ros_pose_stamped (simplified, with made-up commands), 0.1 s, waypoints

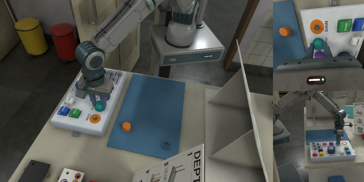R 463 -451 59, 0 0 -100, -38 -92 0, 29. Camera 959 -401 645, -67 12 -73, 17 99 1
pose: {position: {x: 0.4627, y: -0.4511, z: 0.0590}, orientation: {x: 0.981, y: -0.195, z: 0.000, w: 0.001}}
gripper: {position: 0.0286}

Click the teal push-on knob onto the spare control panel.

pose: {position: {x: 0.4625, y: -0.4513, z: 0.0527}, orientation: {x: 0.981, y: -0.195, z: -0.001, w: 0.003}}
gripper: {position: 0.0007}
